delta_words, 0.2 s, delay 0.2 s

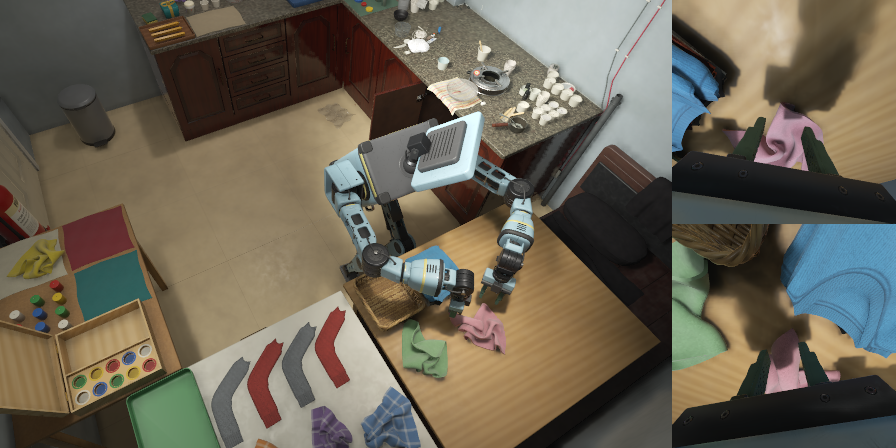R 485 1521 655, 8 100 -4, 31 1 95, 40. L 633 1527 707, -9 96 -25, 89 -3 -45, 51. Base. Camera 2361, 2 83 56, 100 -3 0

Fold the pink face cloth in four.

R right 12 down 29 away 6 ccw 6 close 8 L left 9 down 23 near 8 cw 5 close 7 B500500500
